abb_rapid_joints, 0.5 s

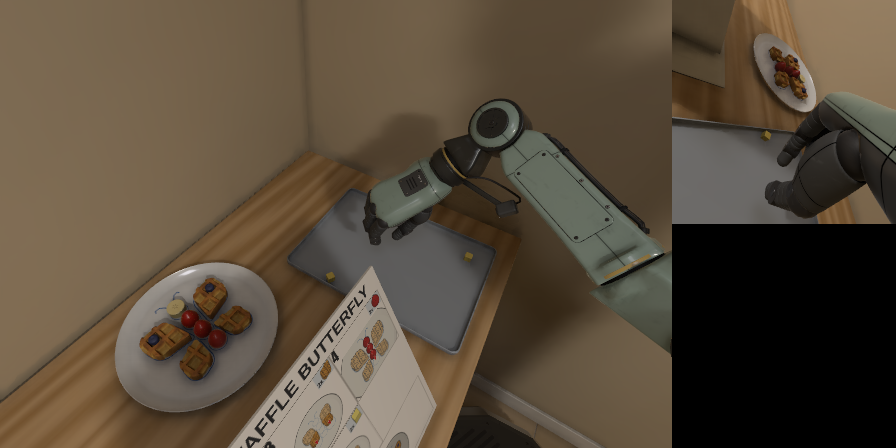R joints 4 -1 104 35 -85 -83, 511 87 111, 23 -4 -97, 23 97 2, 11, tips 19 35 149, 20 78 151, 8 52 89, -13 48 80. Torso joints 839. Base. Camera 217 390 593, 57 -36 -74, -52 -85 2
MoveAbsJ [4.4,-1.2,104.3,35.5,-84.6,-82.8], vmax, fine, tool0;
g_MoveTo 10.8;
Set_thumb [19.4,35.1,148.9];
Set_index [20.4,77.6,150.7];
Set_middle [8.1,52.4,89.3];
Set_ring [-13.3,48.3,79.8];
Set_torso [839.1];
Set_base [0.0,0.0,0.0];

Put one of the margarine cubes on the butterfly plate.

MoveAbsJ [23.4,-4.9,105.7,35.5,-86.8,-82.1], vmax, fine, tool0;
g_MoveTo 10.9;
Set_thumb [19.4,35.2,148.9];
Set_index [20.3,77.5,150.6];
Set_middle [8.0,52.5,89.4];
Set_ring [-13.2,48.3,79.9];
